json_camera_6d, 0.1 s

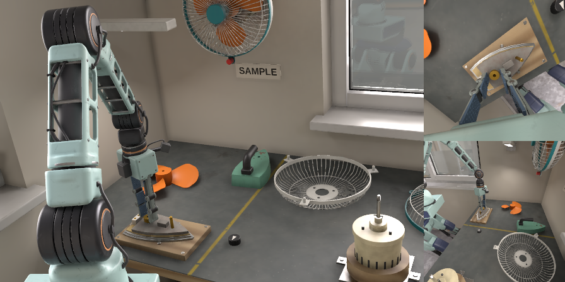R -173 189 1382, 12 90 41, 66 24 -71, 33. Camera 793, -11 -91 -41
{"arm": {"position": [-0.173, 0.189, 1.382], "rotation": [0.743, -0.359, 0.565, 0.658, 0.236, -0.715], "gripper": 0.033}}

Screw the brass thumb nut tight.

{"arm": {"position": [-0.172, 0.191, 1.383], "rotation": [0.403, -0.424, 0.811, 0.907, 0.067, -0.416], "gripper": 0.033}}
